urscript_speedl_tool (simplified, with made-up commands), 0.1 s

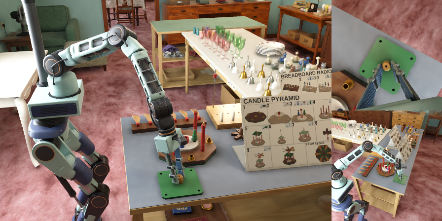R 33 758 942, 21 97 -15, -58 0 -81, 29. Base. Camera 794, -1 45 89, 100 2 0

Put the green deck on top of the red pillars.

speedl(in_tool([0.014, -0.002, -0.017, 0.00, 0.00, 0.00]), a=5)
rq_move(219)
set_base([0.000, 0.000, 0.00])
